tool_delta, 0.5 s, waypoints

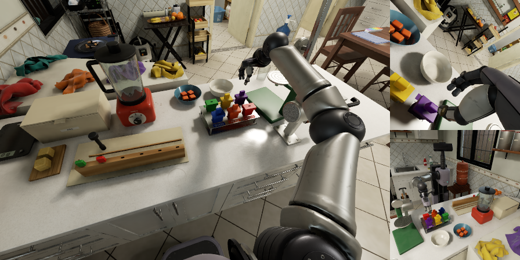R 209 375 588, -1 100 0, -20 0 98, 27, tips 13 19 105, 21 59 105, 6 58 105, -9 35 51. Base. Head -16 50. Camera 564, 0 77 64, 100 0 0

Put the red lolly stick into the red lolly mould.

R611459461501500500502t499500500i500502500m499501500r500499504 B500500500
